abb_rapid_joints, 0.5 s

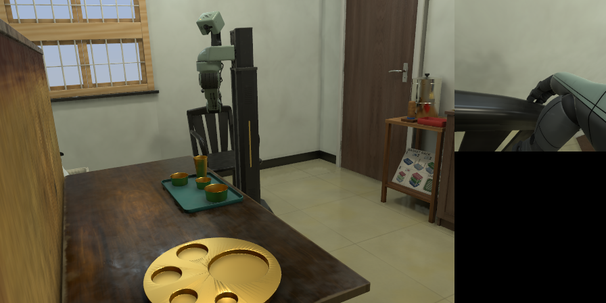R joints 98 54 65 -5 -77 6, -30 -809 794, -2 -10 -99, -25 -96 11, 82, tips 19 5 149, 31 107 150, 8 107 150, -13 48 80. Torso joints 364. Base. Camera 280 2086 1185, -13 -96 -25, -99 15 -5
MoveAbsJ [98.0,54.4,65.3,-4.5,-76.8,6.0], vmax, fine, tool0;
g_MoveTo 82.4;
Set_thumb [19.3,5.3,148.8];
Set_index [31.0,106.5,150.3];
Set_middle [8.1,106.9,150.3];
Set_ring [-13.5,48.1,79.7];
Set_torso [363.6];
Set_base [0.0,0.0,0.0];

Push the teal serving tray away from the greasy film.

MoveAbsJ [94.2,53.7,67.2,-4.5,-78.2,5.3], vmax, fine, tool0;
g_MoveTo 64.3;
Set_thumb [19.4,15.9,148.8];
Set_index [31.0,96.5,150.3];
Set_middle [8.1,96.2,150.3];
Set_ring [-13.5,48.1,79.8];
Set_base [-0.2,0.0,0.0];
